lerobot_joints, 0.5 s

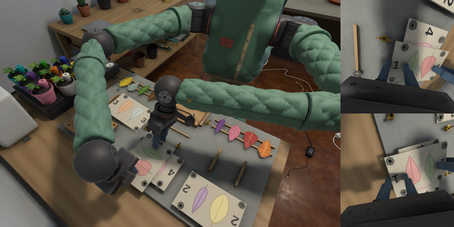R joints 96 30 -94 71 106 -100 -36, 910 -167 45, -27 3 -96, -94 20 27, 33. L joints 97 18 -93 101 81 -81 -17, 761 -137 44, 27 -7 -96, 94 -19 28, 33. Torso joints 456. Camera 1068 39 598, -60 -26 -75, -40 92 0
{"right_j1.pos": 95.5, "right_j2.pos": 29.5, "right_j3.pos": -94.0, "right_j4.pos": 71.4, "right_j5.pos": 106.5, "right_j6.pos": -100.2, "right_j7.pos": -35.6, "right_grip.pos": 30, "left_j1.pos": 97.2, "left_j2.pos": 17.5, "left_j3.pos": -93.4, "left_j4.pos": 100.5, "left_j5.pos": 80.9, "left_j6.pos": -81.4, "left_j7.pos": -17.2, "left_grip.pos": 30, "t1.pos": 456.4}

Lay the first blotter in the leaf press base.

{"right_j1.pos": 97.6, "right_j2.pos": 30.4, "right_j3.pos": -94.5, "right_j4.pos": 72.7, "right_j5.pos": 108.7, "right_j6.pos": -100.3, "right_j7.pos": -33.4, "right_grip.pos": 30, "left_j1.pos": 99.3, "left_j2.pos": 17.8, "left_j3.pos": -92.9, "left_j4.pos": 100.9, "left_j5.pos": 83.0, "left_j6.pos": -82.4, "left_j7.pos": -19.3, "left_grip.pos": 30, "t1.pos": 456.6}
